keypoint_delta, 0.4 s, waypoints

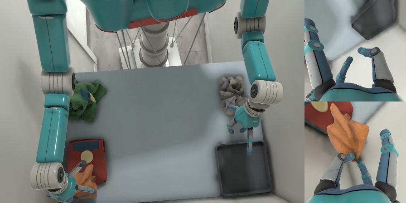R -276 876 -201, 2 91 -41, 7 -42 -91, 0, tips 0 -5 123, 76 0 122, 0 8 125, -75 0 122. L 303 883 12, -11 86 -50, 98 18 9, 22, tips 0 17 123, 96 0 109, 0 -18 123, -96 0 109. Base. Camera 1932, 0 99 13, 100 0 0

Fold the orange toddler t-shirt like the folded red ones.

R499519514503474449503466454t500532470i500500500m500456447r500500500 L500500500i499500501m500500500r500500500 B500500500
